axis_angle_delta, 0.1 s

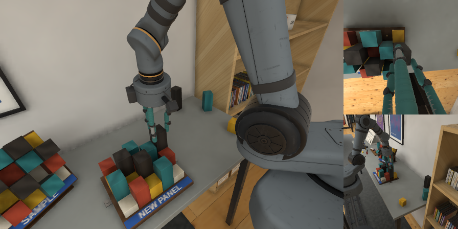R 489 161 172, 11 -4 -99, 64 -76 11, 52. Base. Camera 89 398 557, 65 -49 -57, -63 -77 -5

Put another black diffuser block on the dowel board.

position: -0.1 0.2 -0.9; gripper: 3.2
base: 0.0 0.0 0.0
